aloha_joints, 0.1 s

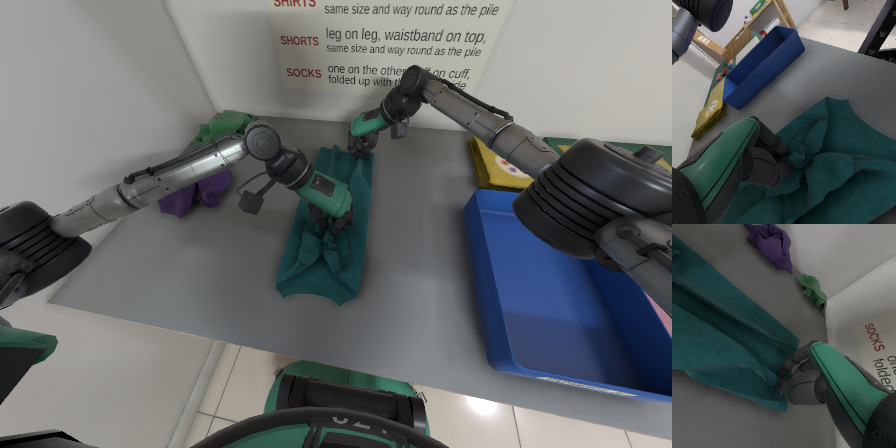R joints 89 4 -75 36 98 -59 -61, 686 27 28, 15 -2 -99, 17 99 0, 0, tips 17 47 123, 21 62 125, 3 44 124, -12 49 121, -27 51 109. L joints 65 50 -61 114 92 -69 -41, 425 71 33, 0 0 -100, 8 100 0, 0, tips 14 -38 124, 22 -50 126, 3 -50 125, -12 -47 122, -27 -49 109. Torso joints 177. Base. Head 9 43. Camera 170 13 429, 56 11 -82, 15 -99 -3
[1.136, 0.880, -1.069, 1.991, 1.606, -1.201, -0.719, 0.00, 0.014, -0.038, 0.124, 0.022, -0.050, 0.126, 0.003, -0.050, 0.125, -0.012, -0.047, 0.122, -0.027, -0.049, 0.109, 1.551, 0.075, -1.307, 0.627, 1.706, -1.029, -1.063, 0.00, 0.017, 0.047, 0.123, 0.021, 0.062, 0.125, 0.003, 0.044, 0.124, -0.012, 0.049, 0.121, -0.027, 0.051, 0.109, 0.177, 0.000, 0.000, 0.000, 0.151, 0.751]

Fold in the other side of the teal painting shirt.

[1.136, 0.880, -1.069, 1.991, 1.606, -1.201, -0.719, 0.00, 0.017, -0.048, 0.119, 0.021, -0.050, 0.124, 0.004, -0.056, 0.124, -0.013, -0.058, 0.123, -0.029, -0.057, 0.110, 1.551, 0.075, -1.307, 0.626, 1.706, -1.029, -1.063, 0.01, 0.017, 0.049, 0.120, 0.021, 0.060, 0.124, 0.003, 0.053, 0.125, -0.013, 0.061, 0.122, -0.030, 0.062, 0.111, 0.177, 0.000, 0.000, 0.000, 0.149, 0.750]
